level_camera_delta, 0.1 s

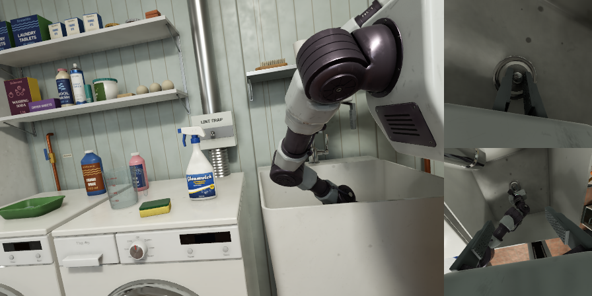R 411 69 826, 0 100 0, 99 0 -13, 104. L 393 545 852, -1 83 56, 100 0 3, 20. Camera 562, -1 10 99, 99 13 0

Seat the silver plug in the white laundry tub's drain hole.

R500500501 L500503499500500500480
